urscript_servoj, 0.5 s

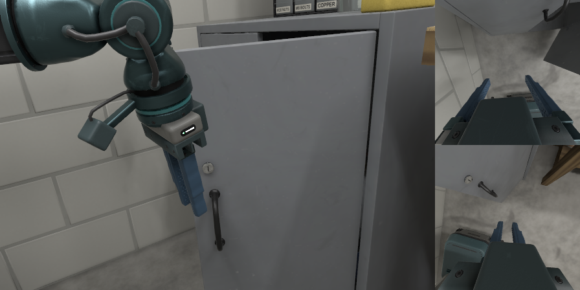R joints 21 78 110 11 -84 -30, 641 -345 689, 17 14 -98, 16 -98 -11, 20. L joints 0 203 139 0 -90 0, 793 170 683, 0 0 -100, 0 -100 0, 80. Torso joints 433. Camera 515 -698 913, 41 84 -37, 88 -47 -9
servoj([0.3610, 0.078, 0.110, 0.1919, -1.4641, -0.5222]) # right
rq_move(192) # right
servoj([0.0000, 0.203, 0.139, -0.0006, -1.5683, -0.0003]) # left
rq_move(0) # left
set_torso([0.433])

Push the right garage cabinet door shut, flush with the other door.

servoj([0.3574, 0.079, 0.110, 0.4556, -1.3692, -0.7514]) # right
rq_move(254) # right
